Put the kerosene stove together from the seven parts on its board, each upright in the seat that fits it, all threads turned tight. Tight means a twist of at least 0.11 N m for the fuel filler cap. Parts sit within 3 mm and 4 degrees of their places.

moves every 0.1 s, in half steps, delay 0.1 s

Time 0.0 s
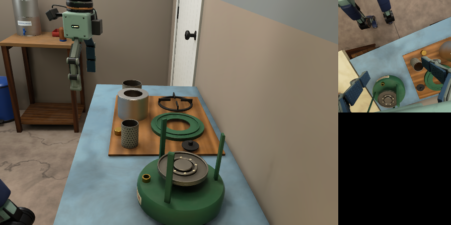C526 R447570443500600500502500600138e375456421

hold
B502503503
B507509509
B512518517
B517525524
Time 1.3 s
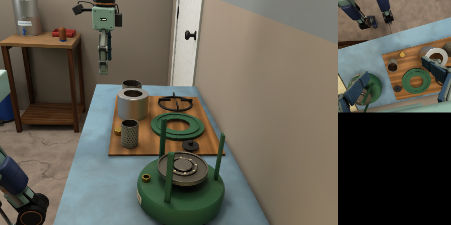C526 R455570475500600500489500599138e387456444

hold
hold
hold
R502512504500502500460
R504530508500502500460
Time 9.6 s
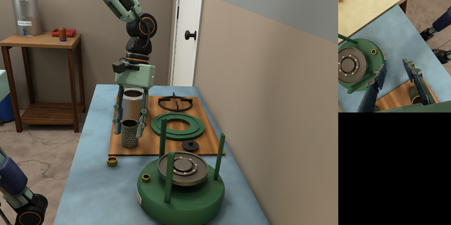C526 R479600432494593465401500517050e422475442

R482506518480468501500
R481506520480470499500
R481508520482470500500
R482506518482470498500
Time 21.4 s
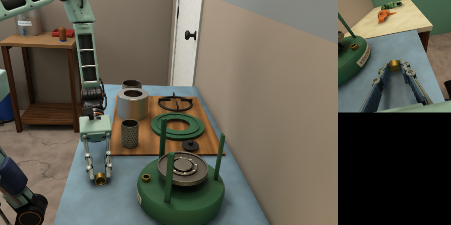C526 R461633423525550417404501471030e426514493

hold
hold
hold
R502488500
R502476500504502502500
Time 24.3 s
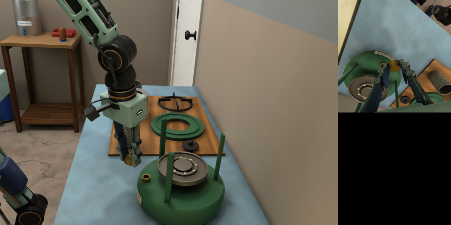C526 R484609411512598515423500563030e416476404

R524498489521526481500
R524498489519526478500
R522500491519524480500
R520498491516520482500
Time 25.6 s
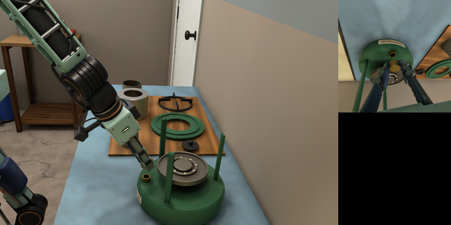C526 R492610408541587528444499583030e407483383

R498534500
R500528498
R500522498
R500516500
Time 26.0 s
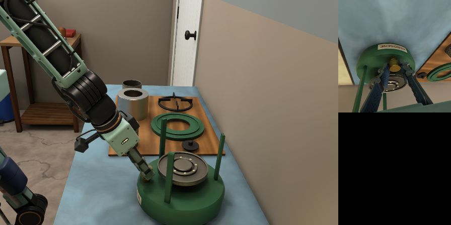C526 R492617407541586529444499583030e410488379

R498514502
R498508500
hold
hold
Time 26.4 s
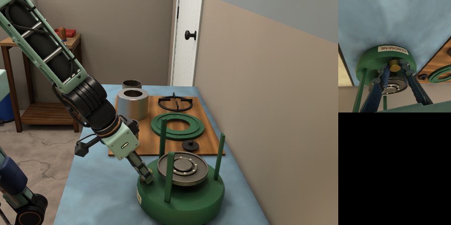C526 R492618408542586528444500583030e410489379

R500506500500502502510
R500506500500502502507
hold
hold
R498498500498498502500
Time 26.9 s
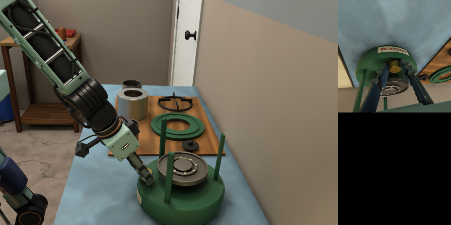C526 R492619408541587528445499583037e411489379

R500500500498496504500
R502500500494492508500
R502498498490486514500
R502496500486482518500
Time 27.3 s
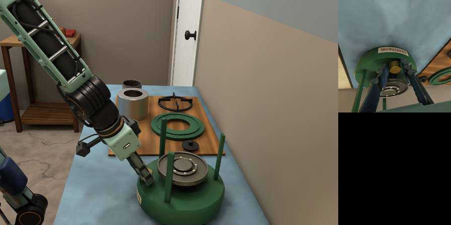C526 R492619407536589527441500581037e415487386

R502494500483480520500
R502494500481478520500
R504496500481478520500
R504496500479478519500
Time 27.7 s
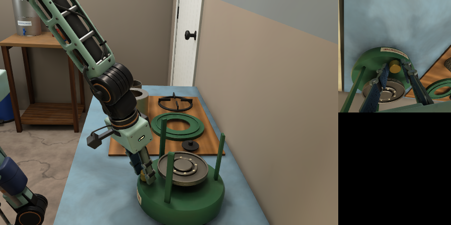C526 R493618407520596520429500570037e423484400

R502496500478478517500
R502496500478480515500
R502496500480482515500
R502498500484484512500
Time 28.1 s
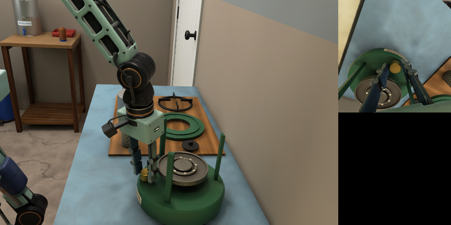C526 R493617407506599508420500560037e428485409

R502500500488488506500
R500500500494494504500
hold
hold
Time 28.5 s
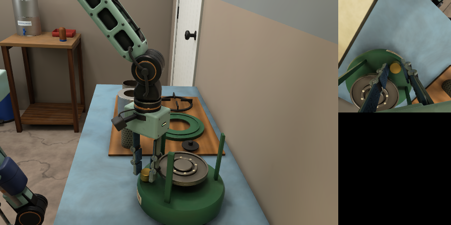C526 R494616407500600500415500552037e431486415

hold
R500500500500504500485
R498500502500516500500
R496502504500554500500
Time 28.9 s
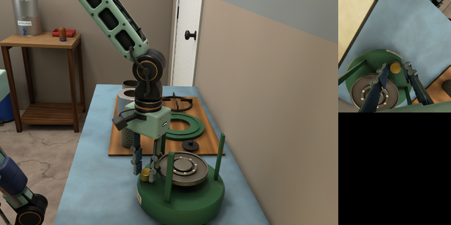C526 R494616407500600500416500555034e431486416

R496502504500596500500
R498502506500614500500
R498502506498616500500
R500502506498616500500
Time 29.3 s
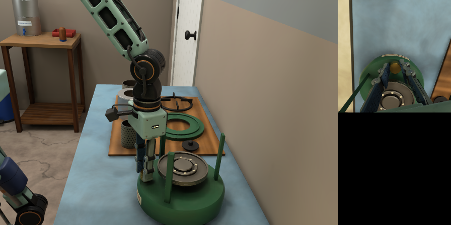C526 R493616408500600500461500592030e432485422

R500502506500618500500
R502502504498618500500
R504502504498608500500
R502502502498568500500
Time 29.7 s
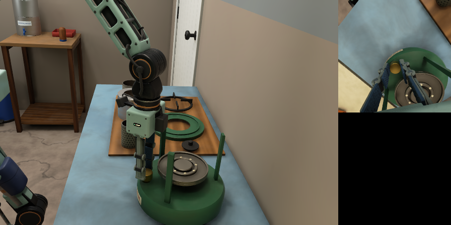C526 R493616410500600500556500583030e434487433

hold
R500502498500504500500
hold
hold
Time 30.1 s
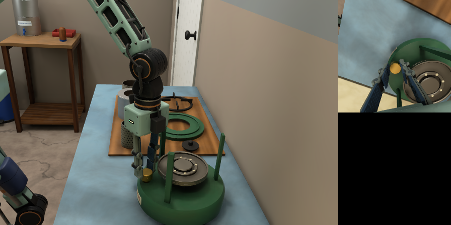C526 R493616410500600500572500570030e435487434

R500502498500494500510
R500502498500484500506
R498502496500444500500
R496500496500404500500e495494472
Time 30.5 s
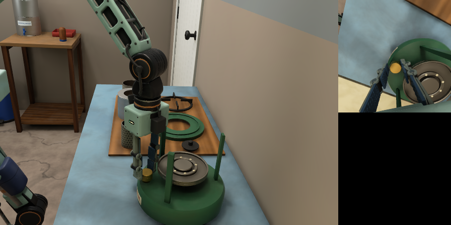C526 R493617410500600500564500576036e434487432

R498498494500384500500
R500500494500382500500
R502500494500382500500
R502498494500382500500
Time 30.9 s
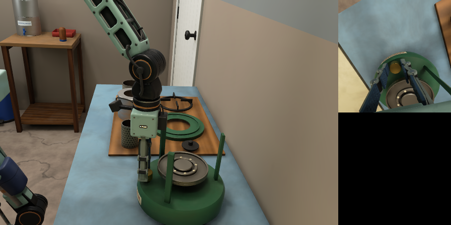C526 R493617409500600500485500599036e433486424

R504498494500382500500
R506498496500390500500
R504500498500432500500
R502500500500476500500
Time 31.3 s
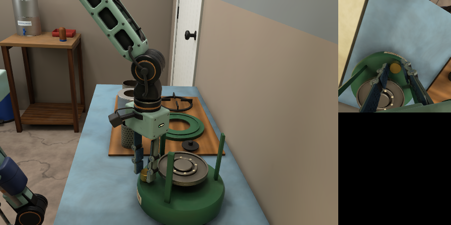C526 R494616408500600500421500561036e431486417

hold
hold
R498500500500506500487
R498500500500516500500
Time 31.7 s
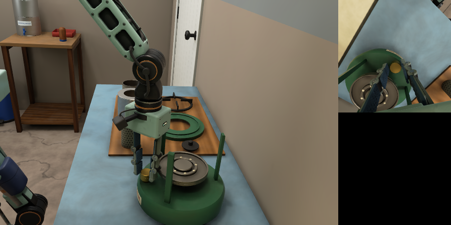C526 R494616407500600500415500552036e431486416

R498500502500554500500
R496502504500596500500
R496502506500616500500
R498502506500618500492
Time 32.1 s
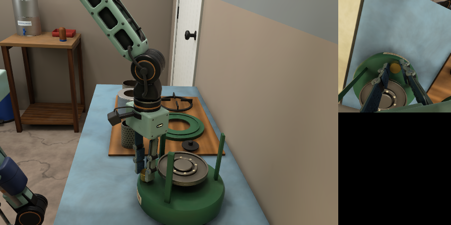C526 R493616408500600500442500581030e432485420

R500502506500618500500
R500502506500618500500
R502502506500616500500
R502502504500610500500
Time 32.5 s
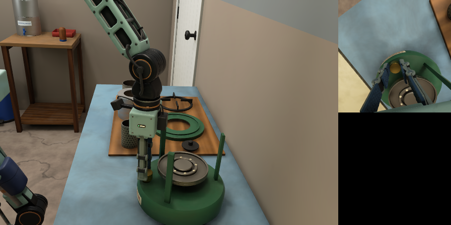C526 R493616409500600500526500596030e434486429

R502502502500568500500
hold
hold
hold
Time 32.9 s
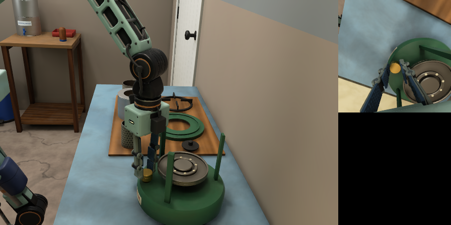C526 R493616410500600500571500570030e435487435

R500502500500496500510
R498502498500484500506
R498502496500444500500
R498500496500404500500
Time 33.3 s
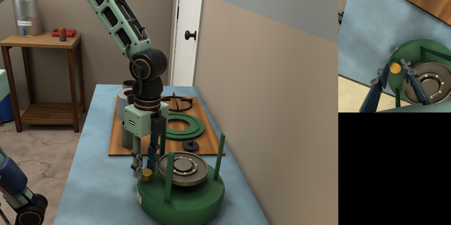C526 R493617410500600500557500582036e434487433

R498498494500384500500
R500498494500382500500
R502500494500382500500
R502500494500382500500
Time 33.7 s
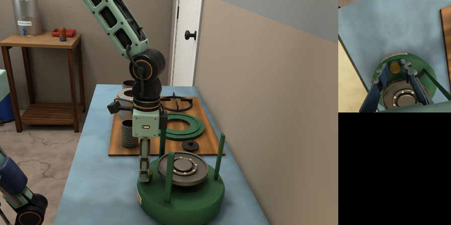C526 R493616409500600500484500599036e433486425

R504498494500382500500e493502462
R504498496500390500500
R504500498500432500500
hold
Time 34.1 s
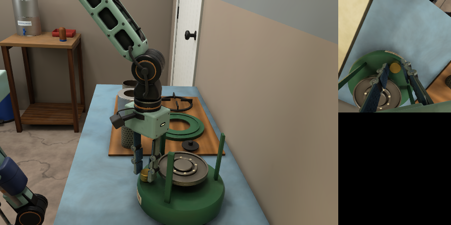C526 R494616407500600500415500553036e431486416

hold
R500500500500500500500
hold
hold
R498500500500504500487
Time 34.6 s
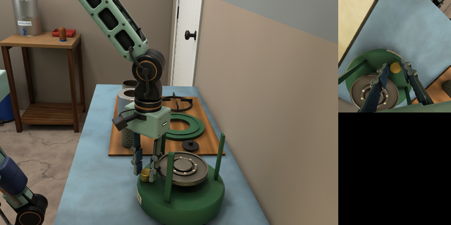C526 R494616407500600500415500552036e431486416

R498500502500516500500
R498500504500556500500
R498500504500596500500
R498502506500612500500
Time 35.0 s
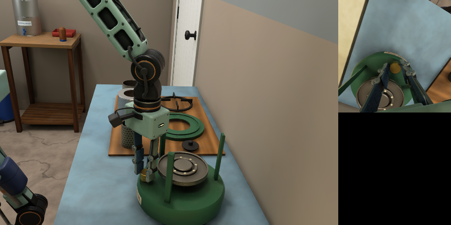C526 R493616408500600500442500582030e432486420

R498502506500616500492
R500502506500618500500
R502502506500620500500
R502502506500620500500
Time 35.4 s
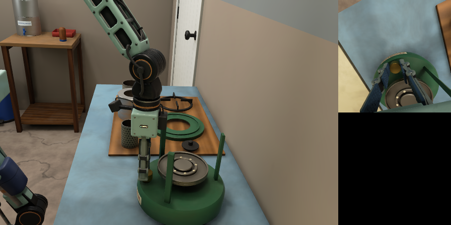C526 R493616409500600500526500597030e434486429

R504502504500610500500
R502502502500566500500
R502502500500524500500
hold
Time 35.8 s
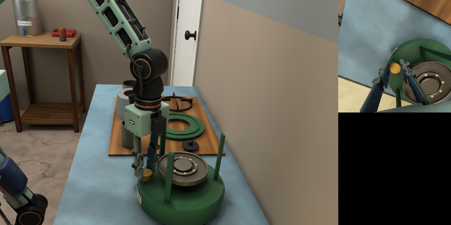C526 R493616410500600500571500570030e435487435

hold
R500502498500496500510
R500502498500484500506
R498502498500444500500
